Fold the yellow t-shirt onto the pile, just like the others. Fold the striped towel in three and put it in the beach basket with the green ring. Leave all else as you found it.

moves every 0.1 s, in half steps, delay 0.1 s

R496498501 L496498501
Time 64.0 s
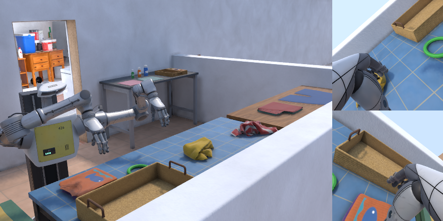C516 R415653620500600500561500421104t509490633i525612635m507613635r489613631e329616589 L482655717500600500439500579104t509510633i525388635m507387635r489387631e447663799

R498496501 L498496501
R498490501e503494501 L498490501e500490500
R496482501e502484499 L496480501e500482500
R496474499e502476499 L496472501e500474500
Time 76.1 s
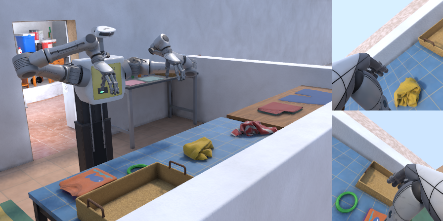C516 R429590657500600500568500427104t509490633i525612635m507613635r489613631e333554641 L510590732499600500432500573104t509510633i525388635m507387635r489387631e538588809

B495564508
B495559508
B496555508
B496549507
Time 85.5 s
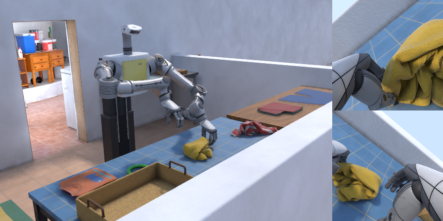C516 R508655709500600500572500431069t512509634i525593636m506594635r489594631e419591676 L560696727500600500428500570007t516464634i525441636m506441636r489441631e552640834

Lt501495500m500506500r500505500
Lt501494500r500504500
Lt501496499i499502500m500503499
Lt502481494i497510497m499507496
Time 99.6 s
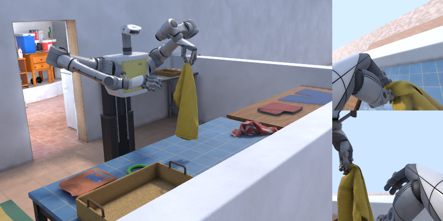C516 R484593687581547536558447438054t513516634i525586635m506586636r489587631e351550690 L530568709500600500401500517000t517458634i525445636m504448636r489449631e535523800

R531482530527516500500 L511498507500480500500t505463480e475484489
R531482532527516500500 L511498507500478500500t505463481e481494487
R531480532527516500500 L513498508500478500500t505463481e481498485
R533482531527518500500 L513498506500480500500t505463481e475490487
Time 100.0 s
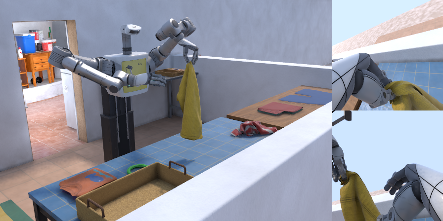C516 R491589693585540535550462422054t513516634i525586635m506586636r489587631e356550687 L533568710500600500400500501000t517458634i525445636m504448636r489449631e530520798

R531482532527518500500 L511496507499480498500t505463481e472490486
R531482532527516498500 L511496507499480498500t505463481e476492485
R531482532527516498500 L511498507500480500500t505463480e472492486
R531482532527516500500 L513498506500480500500t505463481e474494483
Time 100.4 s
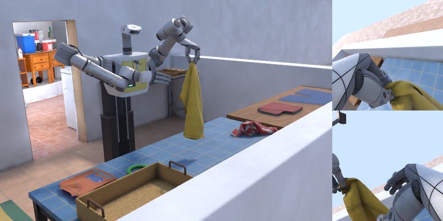C516 R498586699589532532540479411054t513516634i525586635m506586636r489587631e365546685 L535568711500600500401500486000t517458634i525445636m504448635r489449631e525517797

R531482532528516501500e562466497 L513498506500480500500t505463481e479504481
R532480534527516500500 L511498507500480500500t505463481e483504480
R526486527521514500500 L509498508499484498500t505463481e482502483
R511492515 Lt505463481
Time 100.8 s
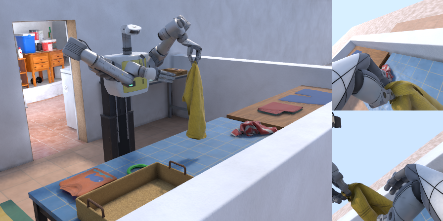C516 R505582705592527528529498404054t513516634i525586635m506586636r489587631e378540684 L538568711500600500404500471000t517458634i525445636m504448635r489449631e521516794

Lt505463481
L497498503500500500500t505463481
Lt505463481
Lt505463481
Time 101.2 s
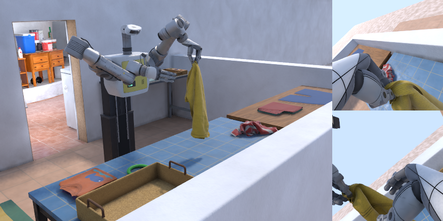C516 R506582705593526526527500404054t513516634i525586635m506586636r489587631e381538684 L538568711500600500405501470000t517458634i525445636m504448635r489449631e519516794

Lt505463481
Lt505463481
Lt505463481
Lt505463481
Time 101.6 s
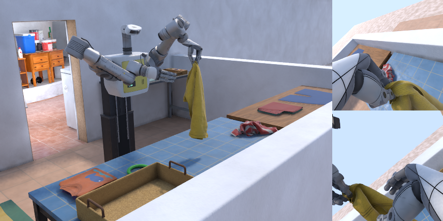C516 R506582705593526526527500404054t513516634i525586635m506586636r489587631e381538684 L538568711500600500405500470000t517458634i525445636m504448635r489449631e520516794

Lt505463481
Lt505463481
Lt505463481
Lt505463481
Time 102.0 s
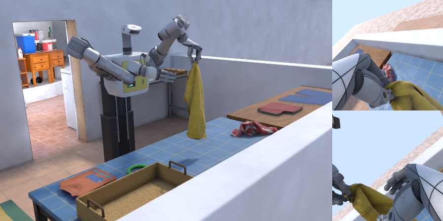C516 R506582705593526526527500404054t513516634i525586635m506586636r489587631e381538684 L538568711500600500405500470000t517458634i525445636m504448635r489449631e520516794

Lt505463481i494524488
Lt505463481
Lt505463481
Lt505463481
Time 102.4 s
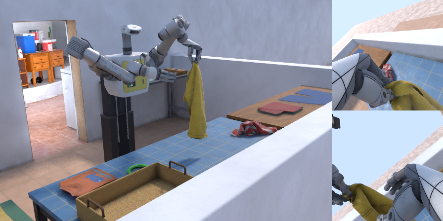C516 R506582705593526526527500404054t513516634i525586635m506586636r489587631e381538684 L538568711500600500405500470000t517458634i526445636m504448635r489449631e520516794

Lt505463481
Lt505463481
Lt505463481
Lt505464481
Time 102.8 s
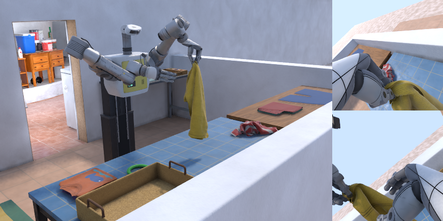C516 R506582705593526526527500404054t513516634i525586635m506586636r489587631e381538684 L538568711500600500405500470000t517457634i526445636m504448635r489449631e520516794

Lt505464481
Lt505464481
Lt505464481
Lt505464481
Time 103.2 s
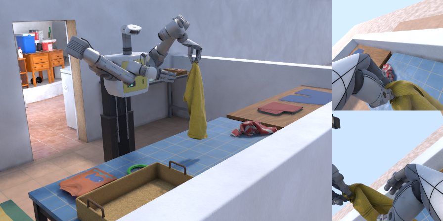C516 R506582705593526526527500404054t513516634i525586635m506586636r489587631e381538684 L538568711500600500405500470000t517457634i526445636m504448635r489449631e520516794

Lt505464481
Lt505464481
Lt505464481
Lt505464481
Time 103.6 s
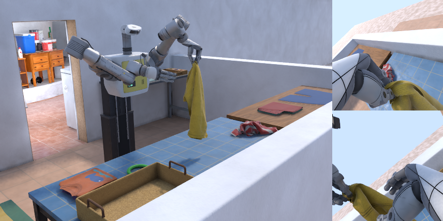C516 R506582705593526526527500404054t513516634i525586635m506586636r489587631e381538684 L538568711500600500405500470000t517457634i526445636m504448635r489449631e520516794

Lt505464481
R501498504t500501500i500499500m500498499r500499500 Lt505464481
R514502510t501505500i500496500m500495499r500495500 Lt505464481
R531506517i500495500 Lt505464481
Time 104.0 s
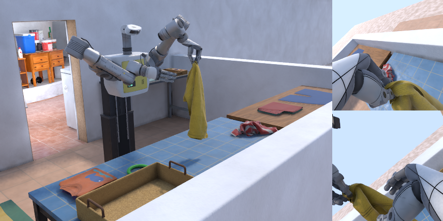C516 R506582705593526526527500404053t513516634i525585635m506585635r489586631e381538684 L538568711500600500405500470000t517457634i526445636m504448635r489449631e520516794

R542510520t500502500i500499500m501500500r500496500 Lt505464481
R544510519t501512499i500494500m500497500 Lt505464481
R542510518t500501500i500499500m500499500 Lt505464481
R540508519t500507500i500495500m500497500 Lt505464481
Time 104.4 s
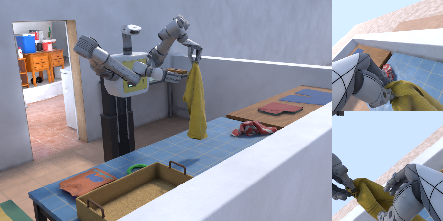C516 R515584709593526527528500404040t514524633i525580635m507581635r489581631e392537683 L539568711500600500405500470000t517457634i526445636m504448635r489449631e520516794

R537508517t499495500i500501500m500500501 Lt505464481
R533508517t499497500i500501500 Lt505464481
R532506513m500501500 Lt505464481
R532506513 Lt505464481
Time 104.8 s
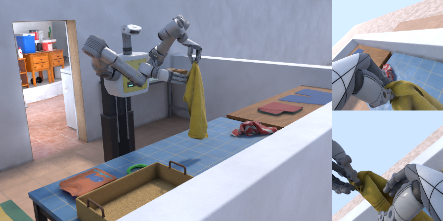C516 R523586711593526526527500404042t514522634i525580635m507580636r489581631e403537683 L538568711500600500405501470000t517457634i526445636m504448635r489449631e520516794

R530506514 Lt505464481
R529506512 Lt505464481
R520504508 Lt505464481
Lt505464481
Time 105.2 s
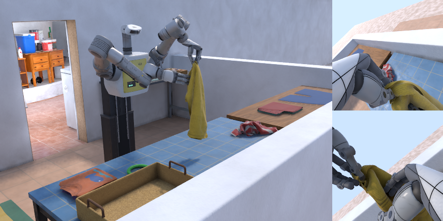C516 R529588713593526526527500404043t514521634i525580635m507581635r489581631e411538684 L538568711500600500405500470000t517457634i526445636m504448635r489449631e520516794

R499498504 Lt505464481
Lt505464481
Lt505464481
Lt505464481
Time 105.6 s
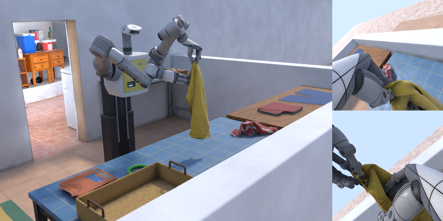C516 R530588713593526526527500404043t514521634i525580635m507581635r489581631e413538684 L538568711500600500405501470000t517457634i526445636m504448635r489449631e519516794

Rt500502500i500497500m500497500r500497500 Lt505464481
Rt501504500i500495500m500495500r500495500 Lt505464481
Rm500495500r500495500 Lt505464481
Rt501503500i500495500m500495500r500495500 Lt505464481
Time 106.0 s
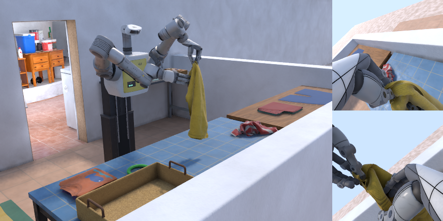C516 R530588713593526526527500404037t514524634i525577635m507577635r489578631e413538684 L538568711500600500405500470000t517457634i526445636m504448635r489449631e520516794

Rt500503500i500495500m500495500r500495500 Lt505464481
Rm500495500r500495500 Lt505464481
Rt500503500i500495500m500495500r500495500 Lt505464481
Rt500503500i500495500m500495500r500495500 Lt505464481
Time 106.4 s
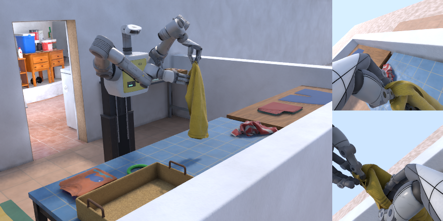C516 R530588713593526526527500404028t515527634i525572635m507571635r489572631e413538684 L538568711500600500405500470000t517457634i526445636m504448635r489449631e520516794

Rt500503500i500495500m500495500r500495500 Lt505464481
Rt500503500i500495500m500495500r500495500 Lt505464481
Rt501503500i500495500m500495500r500495500 Lt505464481
Rt501504500i500495500m500495500r500495500 Lt505464481
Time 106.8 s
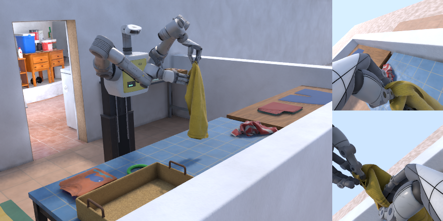C516 R530588713593526526527500404019t515530634i525565636m507565635r489565631e413538684 L538568711500600500405500470000t517457634i526445636m504448635r489449631e520516794

Ri500495500m500495500r500495500 Lt505464481
Rt501504501i500494500m500495500r500495500 Lt505464481
Rt501504501i500494500m500495500r500495500 Lt505464481
Rt501504501i500494500m500495500r500495500 Lt505464481
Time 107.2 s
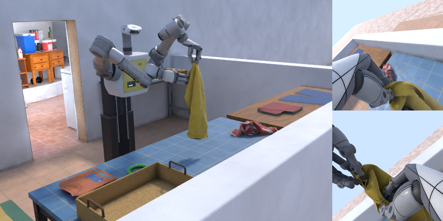C516 R530588713593526526527500404008t516534634i525559636m507559635r489559632e413538684 L538568711500600500405500470000t517457634i526445636m504448635r489449631e520516794

Rt501506500i500494499m500495500r500494500 Lt505464481
Rt501507500i500494499m500494500r500494500 Lt505464481
Rt501508499 Lt505464481
Rt501506499i499497499m500498499 Lt505464481
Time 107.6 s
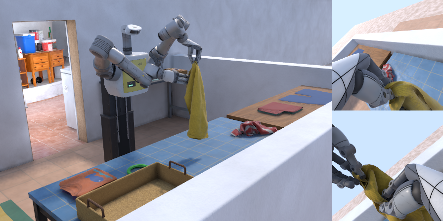C516 R530588713593526526527500404001t516537636i526555636m507554637r489552632e413538684 L538568711500600500405500470000t517457634i526445636m504448635r489449631e520516794

Rt502519494i497491496m499493496 Lt505464481
Rt504533487i495483493m499489494 Lt505464481
Rt506543478i493477488m498485491 Lt505464481
Rt506542479m498485492 Lt505464481
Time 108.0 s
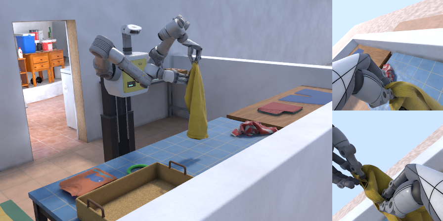C516 R530588713593526526527500404000t517539635i525554636m507555637r489551632e413538684 L538568711500600500405500470000t517457634i526445636m504448635r489449631e520516794

Rt506542479 Lt505464481
Rt506541479 Lt505464481
Rt506541479i493478489 Lt505464481
Rt506541479 Lt505464481
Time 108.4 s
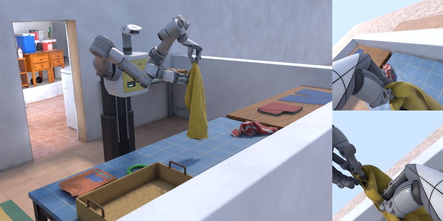C516 R530588713593526526527500404000t517540635i526553635m510556638r489551632e413538684 L538568711500600500405500470000t517457634i526445636m504448635r489449631e520516794

Rt506541479 Lt505464481
Rt506541479 Lt505464481
Rt506541479 Lt505464481
Rt506541479 Lt505464481
Rt506541479 Lt505464481
R502498506t506541479 Lt505464481
Rt506541479 Lt505464481
Rt506541479 Lt505464481
Rt506541479 Lt505464481
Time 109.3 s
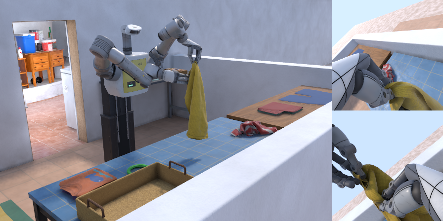C516 R530588713593526526527500404000t517540635i525554636m510556637r489551632e413538684 L538568711500600500405500470000t517457634i526445636m504448635r489449631e520516794

Rt506541479 Lt505464481
Rt506541479 Lt505464481
Rt506541479 Lt505464481
Rt506541479 Lt505464481
Rt506541479 Lt505464481
Rt506541479 Lt505464481
Rt506541479 Lt505464481
Rt506541479 Lt504465482i493523489
Rt506541479 Lt502478490i497511495m502502497r499492501
Rt506541479 Lt498503498i500490500m502485500r499479502
Rt506541479 Lt496523500i500472501m502471501r500469501
Rt506541479 Lt495529501i498474499m501475500r500479500
Rt506541479 Lt496523501i498480498m501483499r501491498
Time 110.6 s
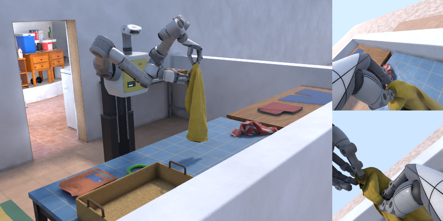C516 R530588713593526526527500404000t517540635i525554636m510556637r489551632e413538684 L538568711500600500405500470011t517461633i526435636m506434635r488430633e520516794

R499498503t506541479 Lt499508500i499493498m501493499r500495499
Rt506541479 Li500498500
Rt506541479 Lr500496500
R499498504t506541479
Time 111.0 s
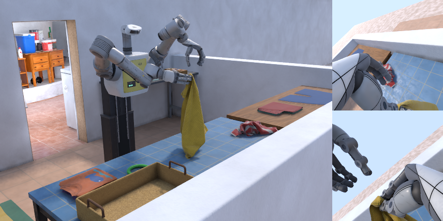C516 R530588713593526526527500404000t517540635i525554636m510556637r489551632e413538684 L538568711500600500405500470051t513483634i525416635m507417635r489417632e519516794

Rt506541479 Li500501500
Rt506541479
Rt506541479
Rt506541479
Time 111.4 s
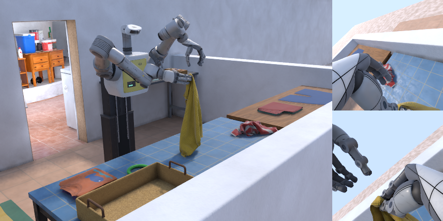C516 R530588713593526526527500404000t517540635i525554636m510556637r489551632e413538684 L538568711500600500405500470050t513482634i525416635m507416635r489416632e519516794

Rt506541479
Rt506541479
Rt506541479
Rt506541479
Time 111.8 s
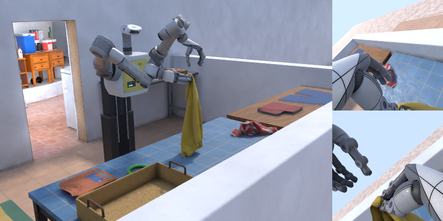C516 R530588713593526526527500404000t517540635i525554636m510556637r489551632e413538684 L538568711500600500405500470050t513482634i525416635m507416635r489416632e519516794

Rt506541479 L502498506
Rt506541479
Rt506541479
Rt506541479
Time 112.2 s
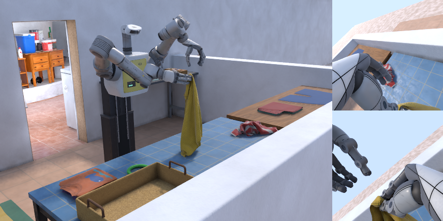C516 R530588713593526526527500404000t517540635i525554636m510556637r489551632e413538684 L539568711500600500405500470050t513482634i525416635m507416635r489416632e520516794

Rt506541479
Rt506541479
Rt506541479 L502496508498502501500
Rt506541479 L515488520498514501500
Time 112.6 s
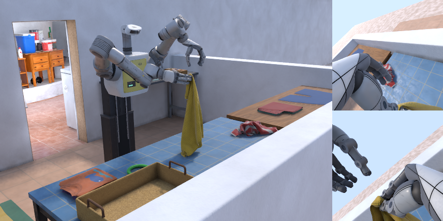C516 R530588713593526526527500404000t517540635i525554636m510556637r489551632e413538684 L539568711500600500405500470050t513482634i525416635m507416635r489416632e520516794

Rt506541479 L528478535500526500500
Rt506541479 L536474545500530500500
Rt506541479 L538474545500530500500
Rt506541479 L534476541501532502500
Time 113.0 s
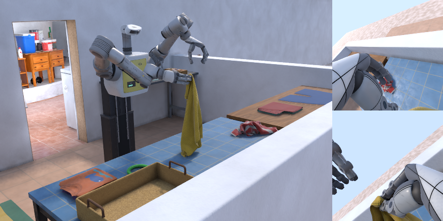C516 R530588713593526526527500404000t517540635i525554636m510556637r489551632e413538684 L542565715500600500402500482050t513482634i525416635m507416635r489416632e527513803

Rt506541479 L534476539501532502500e537494562
Rt506541479 L534474539498530501500
Rt506541479 L532478540497530499500
Rt506541479 L526498542496532495500
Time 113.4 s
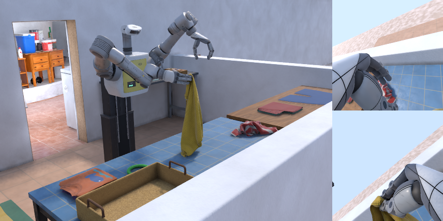C516 R530588713593526526527500404000t517540635i525554636m510556637r489551632e413538684 L551559725500600500400500508050t513482634i525416635m507416635r489416632e535510818

Rt506541479 L521516544495532491500
Rt506541479 L517524545492532490500
Rt506541479 L516526543492532490500
Rt506541479 L515526541492532490500
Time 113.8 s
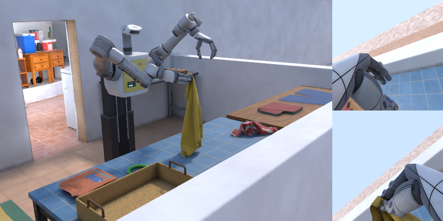C516 R530588714593526526527500404000t517540635i525554636m510556637r489551632e413538684 L556561732504600497404505529050t513482634i525416635m507416635r489416632e544513833

Rt506541479 L515526541492532490500e534528573
Rt506541479 L514526542492534490500
Rt506541479 L514526544492534490500
Rt506541479 L516526543491532490500
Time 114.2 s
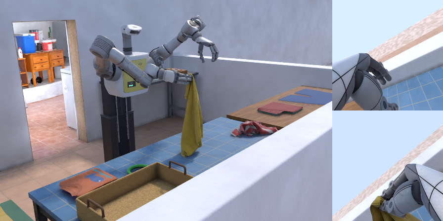C516 R530588714593526526527500404000t517540635i525554636m510556637r489551632e413538684 L560567741512599488417516553050t513482634i525416635m507416635r489416632e551519850

Rt506541479 L516526543491532490500
Rt506541479 L515526541492532490500
Rt506541479 L515524541492532490500
Rt506541479 L515524541492532490500
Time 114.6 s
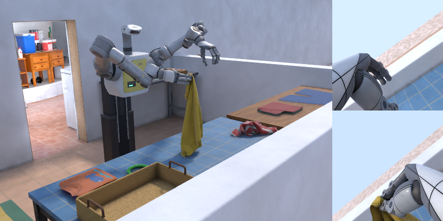C516 R530588714593526526527500404000t517540635i525554636m510556637r489551632e413538684 L564573750516596479434526570050t513482634i525416635m507416635r489416632e557528867

Rt506541479 L512526538491532490500
Rt506541479 L499530528487532494500
Rt506541479 L487532519484532497500
Rt506541479 L481532512483532499500
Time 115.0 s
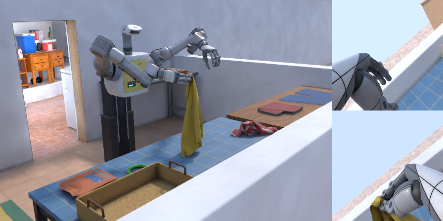C516 R530588714593526526527500404000t517540635i525554636m510556637r489551632e413538684 L567579757516593468455536582050t513482634i525416635m507416635r489416632e558539883

Rt506541479 L481532512483530499500
Rt506541479 L481532512483530499500
Rt506541479 L480532511483530499500
Rt506541479 L480534511483532499500
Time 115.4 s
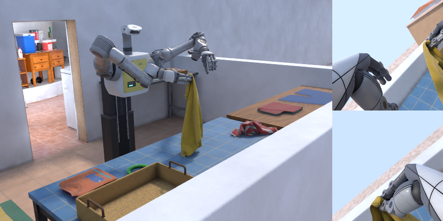C516 R530588714593526526527500404000t517540635i525554636m510556637r489551632e413538684 L563586759509588454475547585050t513482634i525416635m507416635r489416632e558548892

Rt506541479 L480534511481532500500
Rt506541479 L482532510483530499500
Rt506541479 L484532509485528501500
Rt506541479 L482532510485528501500
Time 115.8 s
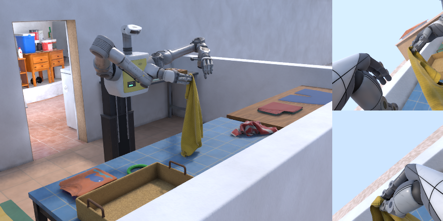C516 R530588714593526526527500404000t517540635i525554636m510556637r489551632e413538684 L559593761499582442495558582050t513482634i525416635m507416635r489416632e559559898

Rt506541479 L482534510483530499500
Rt506541479 L482534510483530499500e511596503
Rt506541479 L484532509483530499500
Rt506541479 L489522506488520502500
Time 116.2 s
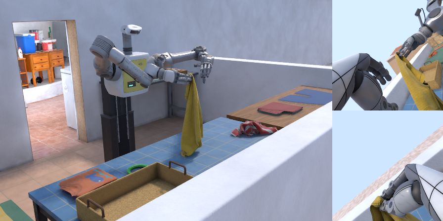C516 R530588714593526526527500404000t517540635i525554636m510556637r489551632e413538684 L555600763487575435513566574050t513482634i525416635m507416635r489416632e561576900

Rt506541479 L494508502494508502500
Rt506541479 L496500499
Rt506541479
Rt506541479
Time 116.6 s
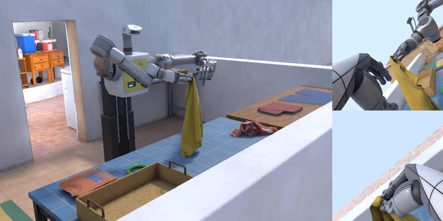C516 R531588714593526526527500404000t517540635i525554636m510556637r489551632e413538684 L554603764480571432520570568050t513482634i525416635m507416635r489416632e561584900

Rt506541479
Rt506541479 L497498499
Rt506541479 L495498497
Rt506541479
